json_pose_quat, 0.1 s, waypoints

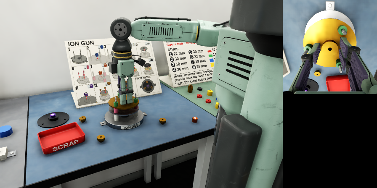R 667 121 97, 0 0 -100, -99 -10 0, 41. Base. Camera -15 299 418, 86 -31 -40, -34 -94 1
{"arm": {"position": [0.667, 0.121, 0.097], "rotation": [0.001, 0.743, -0.669, -0.001], "gripper": 0.041}, "base": [0.000, 0.000, 0.000]}

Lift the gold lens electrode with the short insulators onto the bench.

{"arm": {"position": [0.667, 0.122, 0.098], "gripper": 0.022}, "base": [0.000, 0.000, 0.001]}
